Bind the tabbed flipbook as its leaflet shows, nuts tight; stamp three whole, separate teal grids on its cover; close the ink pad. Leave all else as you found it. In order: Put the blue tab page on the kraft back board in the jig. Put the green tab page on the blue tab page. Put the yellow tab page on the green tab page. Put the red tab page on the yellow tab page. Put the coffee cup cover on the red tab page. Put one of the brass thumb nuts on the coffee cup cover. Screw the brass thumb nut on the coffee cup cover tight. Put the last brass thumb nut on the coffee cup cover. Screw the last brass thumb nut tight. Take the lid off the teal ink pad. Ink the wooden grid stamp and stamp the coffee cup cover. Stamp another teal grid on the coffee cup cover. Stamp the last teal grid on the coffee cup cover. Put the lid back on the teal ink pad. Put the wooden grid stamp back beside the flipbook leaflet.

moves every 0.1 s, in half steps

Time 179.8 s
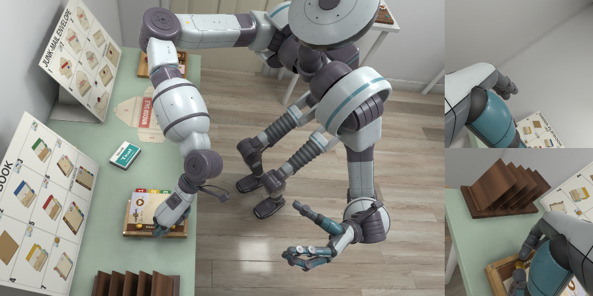C554 R499735342500600500425500433008t524537633i526578635m509554589e477652465 L578685326405492531530513595119t521513652i530370654m506370654e692774396

hold
hold
Ri500497500m500500502
Ri500495500
hold
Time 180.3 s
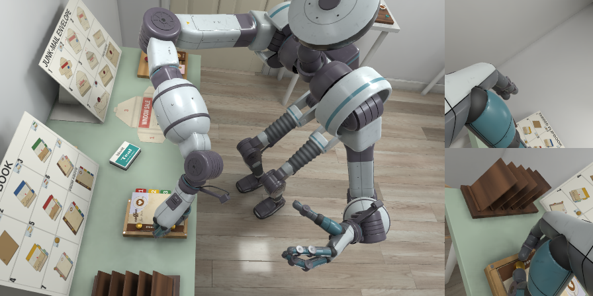C554 R499736342499600500425500433006t524537633i527574635m509554592e477652464 L578685326405492531530513595119t521513652i530370654m506370654e692774396

Ri501495500
Ri501495500
Ri500501500
Rt500503500i500499499m500500499
Rt500504499i500498498m500500496
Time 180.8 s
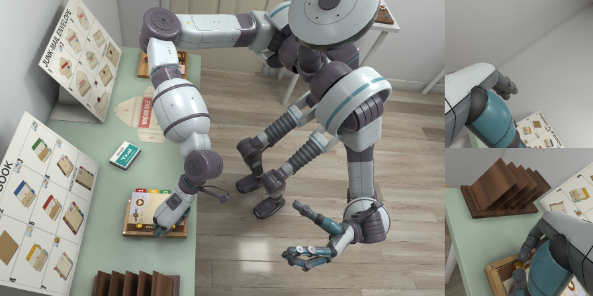C554 R499736342499600500425500434005t524538633i527573635m509554592e477652464 L578685326405492531530513595119t521513652i530370654m506370654e692774396

R500500500
Rt501504499i501496499m500500496
Rm500500496
Rm500500496
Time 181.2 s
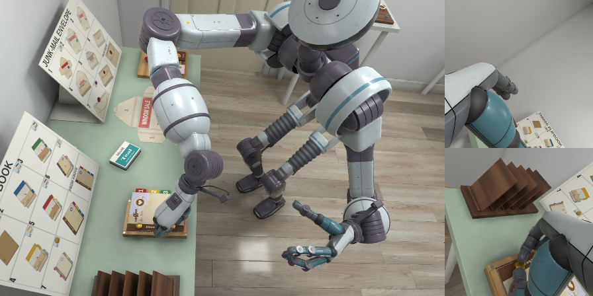C554 R499735342499600500425500434004t524539633i527571635m509554586e477652464 L578685326405492531530513595119t521513652i530370654m506370654e692774396

Ri500497499m500500496
Rm500500496
hold
Rm500501498
hold
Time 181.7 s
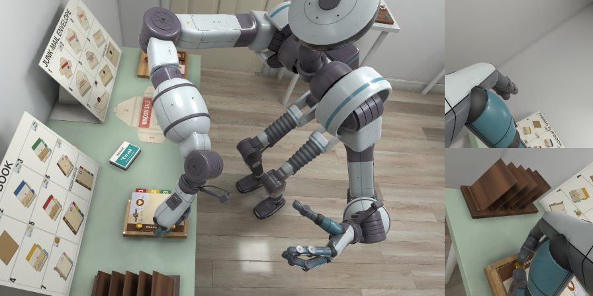C554 R499735342499600500425500433004t524539633i527571635m509554582e477652464 L578685326405492531530513595119t521513652i530370654m506370654e692774396

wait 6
Rt500501499i500499499m500500502
Rt500497500i500504500m500500503
Rt499497500i502505500m500500504
Rt495498500i506503500m500500503
Rt490501500i509498500m500500503
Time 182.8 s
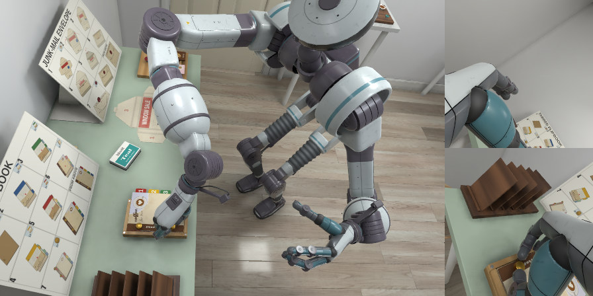C554 R499736342499600500425500433009t523536633i530576635m509555585e477652464 L578685326405492531530513595119t521513652i530370654m506370654e692774396

Rt488504500i510495500
Rt492505500i506495500m500500502
Rt498505500i502495500
Rt503506500i498494499m500500501
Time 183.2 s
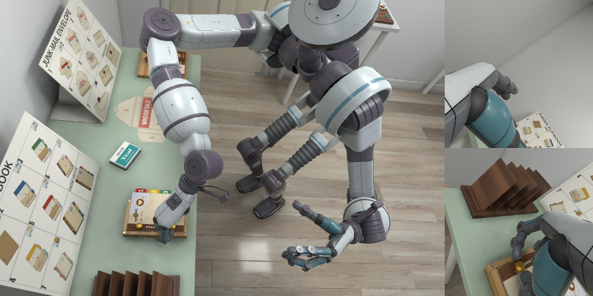C554 R499736342499600500425500433001t512541633i539570635m509555588e477652464 L578685326405492531530513595119t521513652i530370654m506370654e692774396

Rt505507499i496493498m500500501
Rt504504499
Rt504503499i496497499m500500501
Rt505502499
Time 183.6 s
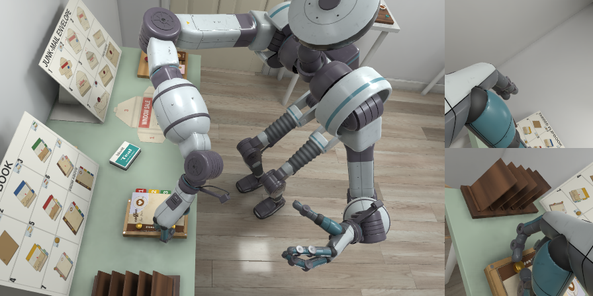C554 R499735342499600500425500434000t514544633i537567635m509555588e477652464 L578685326405492531530513595119t521513652i530370654m506370654e692774396

Rt506501499i495498498m500500501
Rt507501498i495498497
Rt508502498i495498497
Rt508503498i495497497
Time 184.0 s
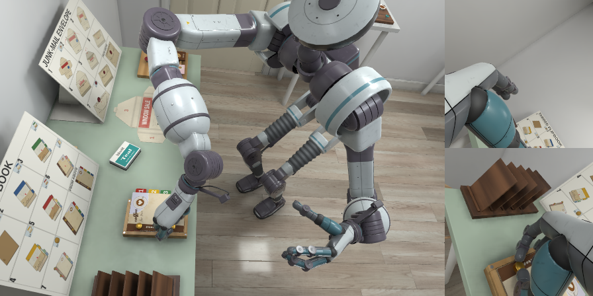C554 R499735342499600500425500434002t519540633i531570636m509555589e477652464 L578685326405492531530513595119t521513652i530370654m506370654e692774396

Rt507503498i497497498
Rt506504499
Rt503498500i500501500
Rt502497500i499504500
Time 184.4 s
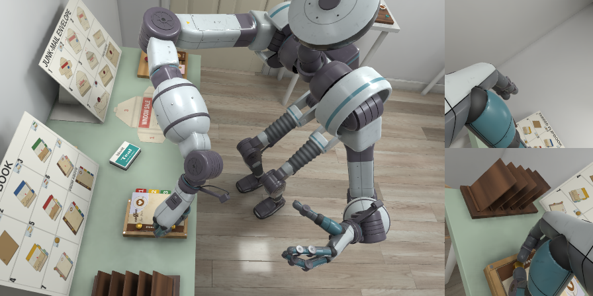C554 R499735342499600500425500434004t525539633i527572636m509555589e477652464 L578685326405492531530513595119t521513652i530370654m506370654e692774396

Rt501496500i499504500
Rt496498501i502503500
Rt491500501i508500500
Rt487503500i511496500
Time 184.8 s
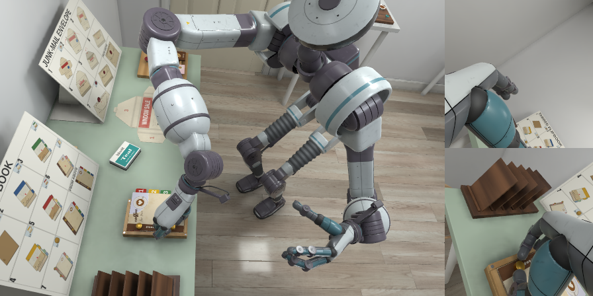C554 R499736342499600500425500433009t521536633i530576636m509555589e477652464 L578685326405492531530513595119t521513652i530370654m506370654e692774396

Rt489504500i510495500
Rt495505499i504494499
Rt501506500i499494499
Rt504507499i496493498
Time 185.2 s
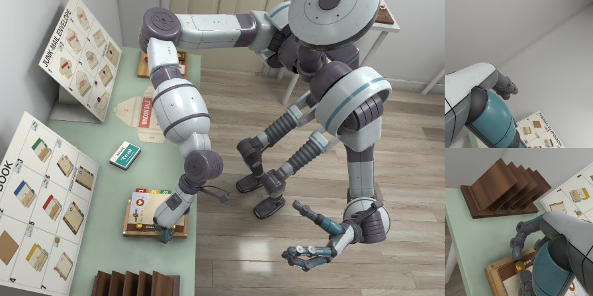C554 R499736342499600500425500433001t512541633i539570635m509555589e477652464 L578685326405492531530513595119t521513652i530370654m506370654e692774396

Rt505505500i496495499
hold
Rt505502499i497498499
Rt506502498i496498498
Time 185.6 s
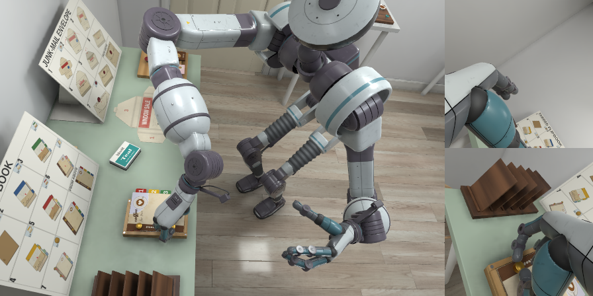C554 R499735342499600500425500433000t514543634i536568636m509555589e477652464 L578685326405492531530513595119t521513652i530370654m506370654e692774396

Rt507501498i495498498m500500501
Rt507502498i495498497
Rt507502498i495497497
Rt507503499i496497498
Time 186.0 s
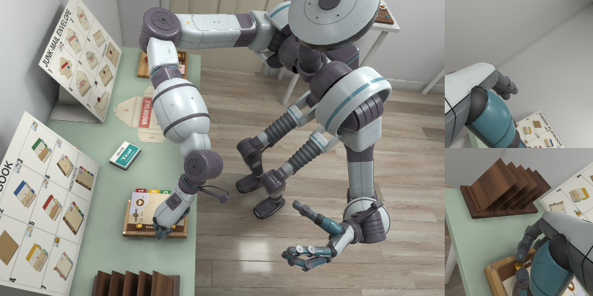C554 R499735342499600500425500434002t520540633i530571636m509555590e477652464 L577685326405492531530513595119t521513652i530370654m506370654e692774396

Rt507504498
Rt504499500i499500500
Rt502498500i499503500
Rt501497500i499505500
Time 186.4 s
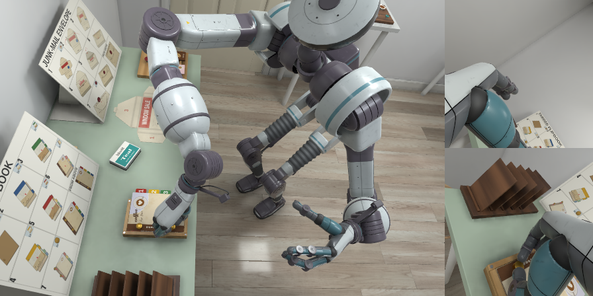C554 R499735342499600500425500434005t525538633i527572636m509555590e477652464 L578685326405492531530513595119t521513652i530370654m506370654e692774396

Rt499497500i501504499
Rt493499500i506501499
Rt488501500i510497500
Rt487504500i511495500
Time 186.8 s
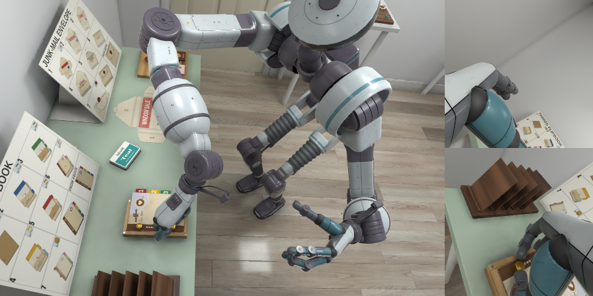C554 R499736342499600500425500433008t519537633i533575635m509555590e477652464 L578685326405492531530513595119t521513652i530370654m506370654e692774396

Rt492505500i506494500
Rt499506500i501494499
Rt504507499i497493498
Rt505506499i496494498
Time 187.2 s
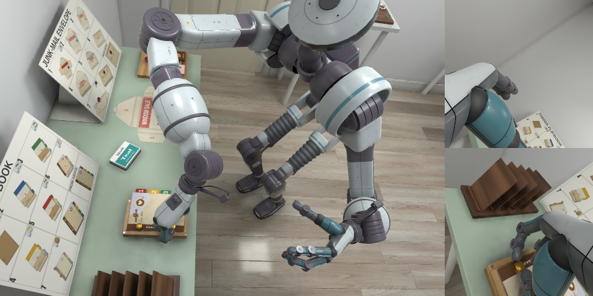C554 R499736342499600500425500433000t513543633i538567635m509555590e477652464 L578685326405492531530513595119t521513652i530370654m506370654e692774396

Rt505504499i497496499
Rt505503499i497497499
Rt505502499i496498499
Rt506502498i495498498
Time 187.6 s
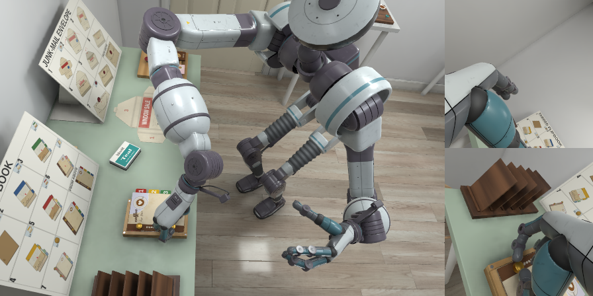C554 R499735342499600500425500434000t515542634i536568636m509555590e477652464 L578685326405492531530513595119t521513652i530370654m506370654e692774396

Rt507502498i495498498
Rt508502498i495497498
Rt508503498i496497498
Rt507504498i497497498
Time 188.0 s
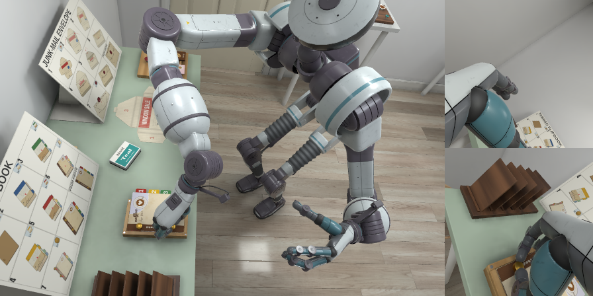C554 R499735342499600500425500434003t521540633i530571636m509555590e477652464 L577685326405492531530513595119t521513652i530370654m506370654e692774396

hold
Rt502498500i499502499
Rt501497500i499505499
Rt500496500
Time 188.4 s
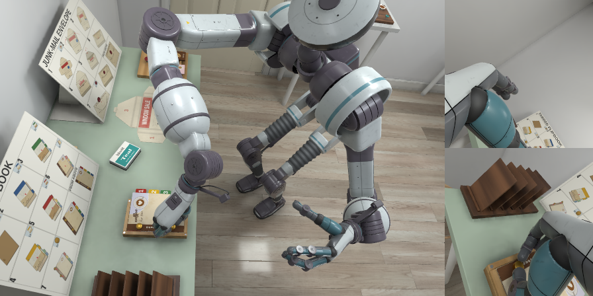C554 R499735342499600500425500433006t525538633i527573635m509555590e477652464 L578685326405492531530513595119t521513652i530370654m506370654e692774396

Rt496498500i504502500
Rt490500500i509498500
Rt487503500i511495500
Rt490505500i508495500
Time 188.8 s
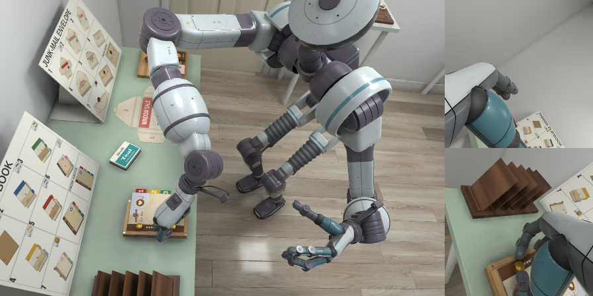C554 R499736342499600500425500433007t516537633i535573635m509555590e477652464 L578685326405492531530513595119t521513652i530370654m506370654e692774396

Rt496505500i503495500
Rt502506500i499494499
Rt505507499i496493498
Rt505505500
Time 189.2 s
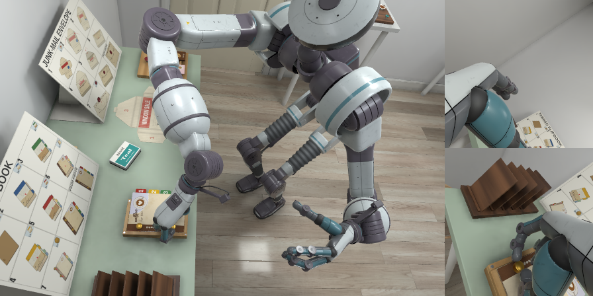C554 R499736342499600500425500433000t513544633i537567635m509555590e477652464 L578685326405492531530513595119t521513652i530370654m506370654e692774396

Ri497497499
Rt505502499i496497499
Rt506502498i495498498
Rt507501498i495498498
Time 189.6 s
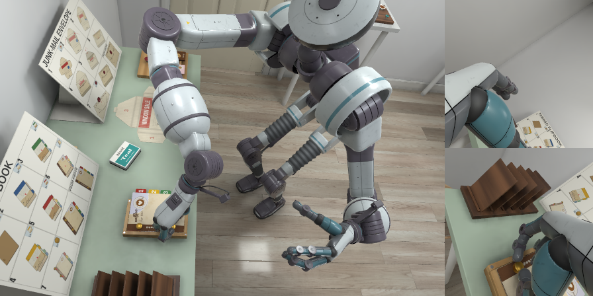C554 R499735342499600500425500434000t516542634i535569636m509555590e477652464 L578685326405492531530513595119t521513652i530370654m506370654e692774396

Rt508502498i495498497
Rt508503498i496497497
Rt507503498i496497498
Rt506504498
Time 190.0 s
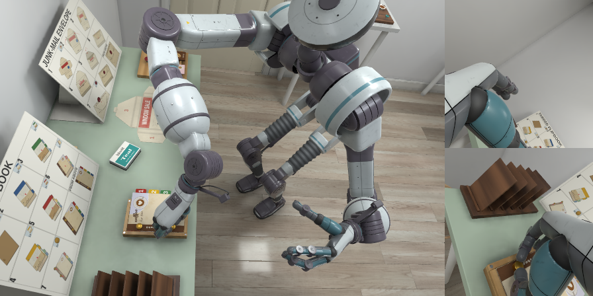C554 R499735342499600500425500434003t523540633i528571635m509555590e477652464 L577685326405492531530513595119t521513652i530370654m506370654e692774396

Rt503499500i499501500
Rt502497500i500504500
Rt501496500i500505500
Rt498497500i502503500
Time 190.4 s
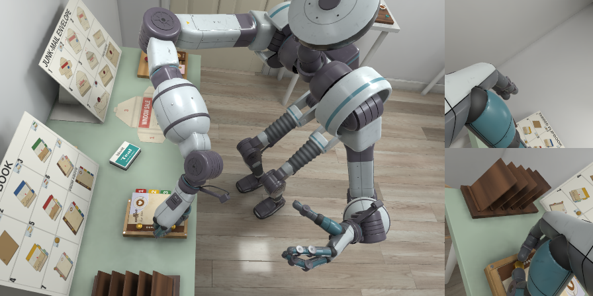C554 R499736342499600500425500433007t526537633i527575636m509555590e477652464 L578685326405492531530513595119t521513652i530370654m506370654e692774396

Rt492499500i507500500
Rt487502500i510496499
Rt487505500i509495499
Rt493505500i505495499
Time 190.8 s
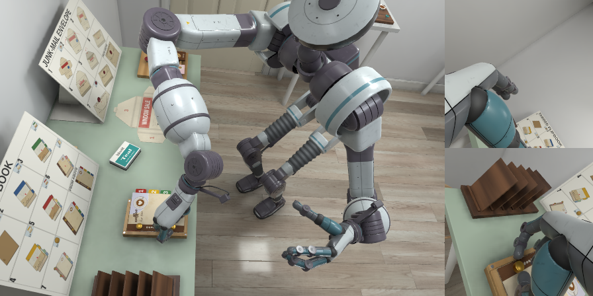C554 R499736342499600500425500433005t513538633i537572635m509555590e477652464 L578685326405492531530513595119t521513652i530370654m506370654e692774396

Rt500506500i500494500
Rt505507499i497493499
Rt505506499i496494499
Rt505503499
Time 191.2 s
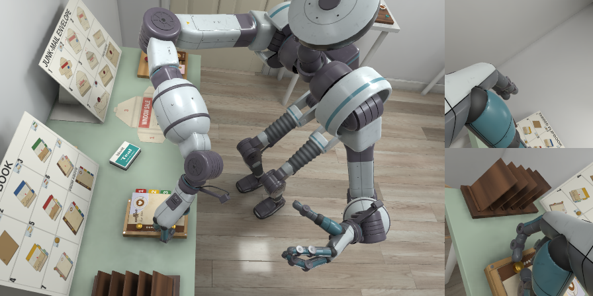C554 R499735342499600500425500434000t513544633i537567635m509555590e477652464 L578685326405492531530513595119t521513652i530370654m506370654e692774396

Ri497497498
Rt506502499i496498498
Rt506502499i495498498
Rt508502499i495498498
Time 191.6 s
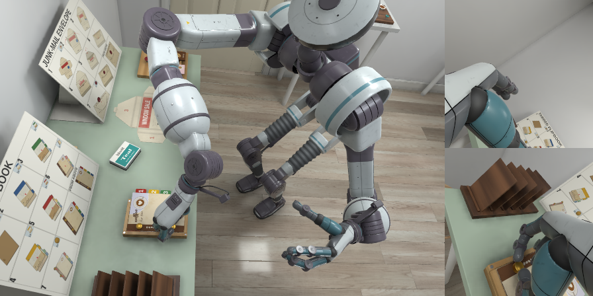C554 R499735342499600500425500434000t516542634i534569636m509555590e477652464 L578685326405492531530513595119t521513652i530370654m506370654e692774396

Rt508502498i495498498
Rt508503498i496497498
Ri497497498
Rt505504498
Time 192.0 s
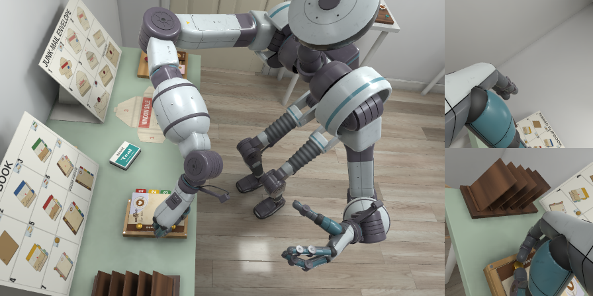C554 R499735342499600500425500434003t523540633i528571636m509555590e477652464 L577685326405492531530513595119t521513652i530370654m506370654e692774396

Rt502498500i499502500
Rt502496500i500505500
Rt499496500
Rt495498500i505502499
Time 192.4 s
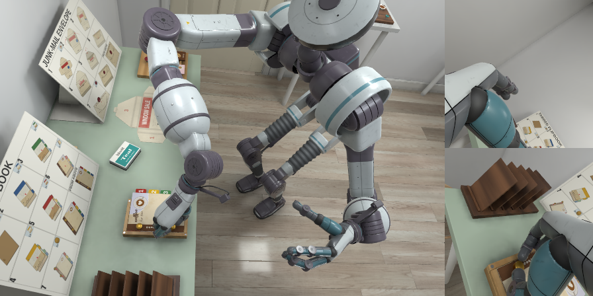C554 R499736342499600500425500433008t525536633i527575636m509555590e477652464 L578685326405492531530513595119t521513652i530370654m506370654e692774396

Rt489501500i509498499
Rt487504500i511495500
Rt491505500i507495500
Rt497506500i502494500
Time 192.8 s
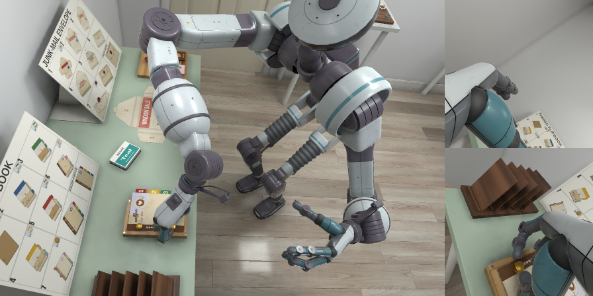C554 R499736342499600500425500433004t512539633i539571636m509555590e477652464 L578685326405492531530513595119t521513652i530370654m506370654e692774396

Rt503506499i498494498
Rt505507499i496493498
Rt505504500
Rt505503499i497497499
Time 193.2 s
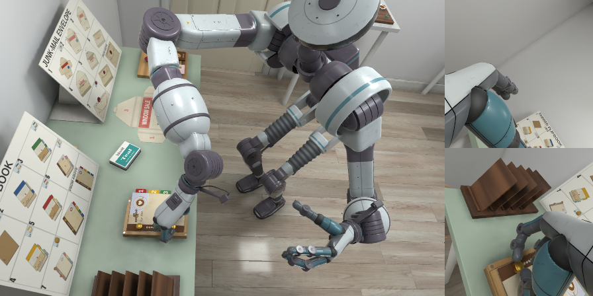C554 R499735342499600500425500434000t513544633i537567635m509555590e477652464 L578685326405492531530513595119t521513652i530370654m506370654e692774396

Ri496498498
Rt506502498i495498498
Rt507502498i495498498
Rt508502498i495498498
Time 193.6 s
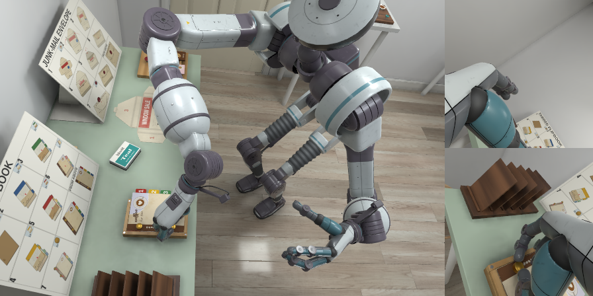C554 R499735342499600500425500434001t517541634i533570636m509555590e477652464 L578685326405492531530513595119t521513652i530370654m506370654e692774396

Rt508503498i495497498
Rt507504498
Rt506504498
Rt503498500i500501500
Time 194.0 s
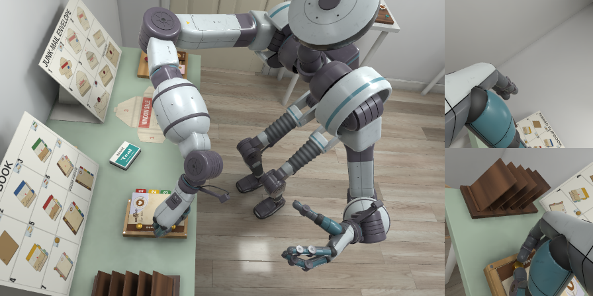C554 R499735342499600500425500434003t524540633i527571636m509555590e477652464 L578685326405492531530513595119t521513652i530370654m506370654e692774396

Rt502497500i500504500
Rt500496500i499505499
Rt496498500i502503499
Rt491500500i508500500
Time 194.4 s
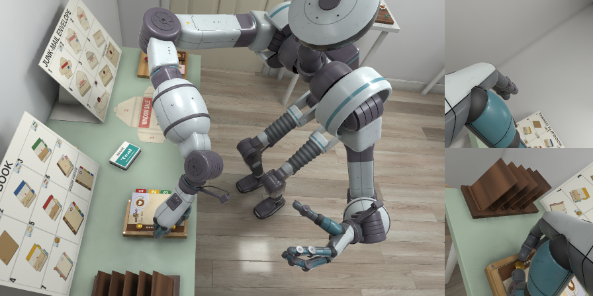C554 R499736342499600500425500433009t524536633i527576635m509555590e477652464 L578685326405492531530513595119t521513652i530370654m506370654e692774396

Rt487503500i511496500
Rt489504500i510495500
Rt495505500i504494500
Rt501506500i499494499
